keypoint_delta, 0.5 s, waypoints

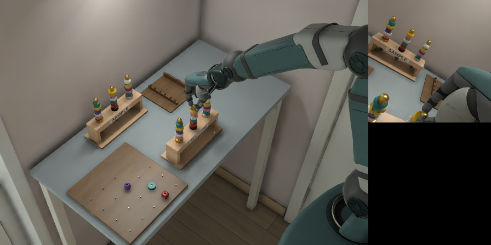R 43 920 900, -7 100 -6, -61 0 79, 1, tips 15 35 124, 16 60 125, 7 44 68. Base. Camera 1090, 1 74 67, 100 -2 0

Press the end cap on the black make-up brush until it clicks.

R500504500503500494495500506t500496500i500506500m500500500 B500500500
